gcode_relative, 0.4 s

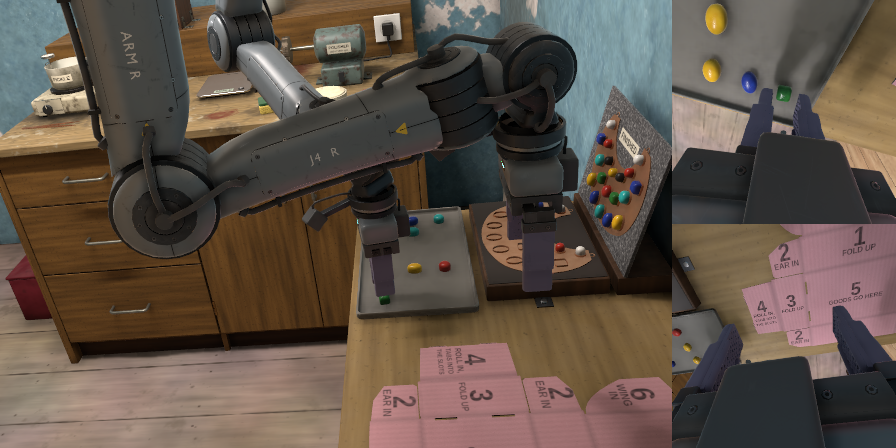R 358 -173 201, 0 0 -100, 0 -100 0, 94. L 182 27 42, 0 0 -100, 16 -99 0, 24. Base. Camera 247 -813 609, -13 87 -48, 99 7 -13

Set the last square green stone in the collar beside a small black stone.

T2 G91 G1 X-0.2 Y0.0 Z-6.6 A0.0 B0.0 C-1.2 S24.0
